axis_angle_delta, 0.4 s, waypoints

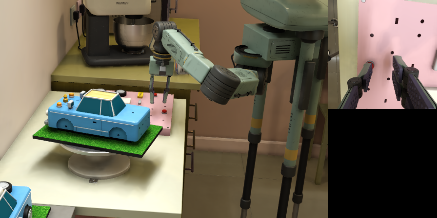R 540 -86 946, 4 -1 -100, 97 -25 5, 33. Base. Camera 1088 1668 1662, -29 -88 -38, -96 29 5

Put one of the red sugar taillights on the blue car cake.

position: -2.8 -0.8 -4.0; rotation: 0.12 0.41 -0.90 6.3
base: 0.0 0.0 0.0
